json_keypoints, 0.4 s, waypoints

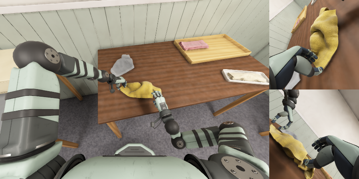R 443 -122 74, 77 21 -60, 58 17 80, 47, tips 13 10 104, 18 69 105, 3 69 105, -11 70 102. L 549 92 39, 0 0 -100, -62 79 0, 28, tips 13 -19 105, 17 -59 105, 3 -60 106, -10 -60 102. Base. Head 0 55. Camera 126 -1 623, 57 0 -82, 0 -100 0
{"right": {"points": [350.8, -147.7, 146.3, 423.9, -127.6, 47.4, 462.4, -116.4, 100.8], "thumb": [12.7, 9.9, 104.2], "index": [17.7, 69.0, 104.7], "middle": [3.0, 69.4, 105.1], "ring": [-10.8, 69.9, 102.4]}, "left": {"points": [548.8, 92.4, 158.6, 534.1, 111.5, 38.5, 564.0, 73.5, 38.6], "thumb": [12.8, -18.6, 104.6], "index": [17.4, -59.3, 105.5], "middle": [3.2, -59.9, 105.7], "ring": [-10.4, -60.3, 102.1]}, "base": [0.0, 0.0, 0.000], "head": [0.001, 0.961]}

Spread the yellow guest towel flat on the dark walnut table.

{"right": {"points": [389.2, -125.8, 112.2, 467.3, -110.7, 16.3, 504.8, -103.6, 71.3], "thumb": [12.9, 10.1, 104.2], "index": [17.7, 69.2, 104.7], "middle": [3.1, 69.6, 105.1], "ring": [-10.8, 70.0, 102.4]}, "left": {"points": [548.2, 91.1, 137.4, 532.4, 110.0, 17.5, 563.5, 72.9, 17.4], "thumb": [12.5, -18.6, 104.8], "middle": [3.2, -60.1, 105.7], "ring": [-10.4, -60.2, 102.2]}, "base": [0.1, -0.2, 0.000]}
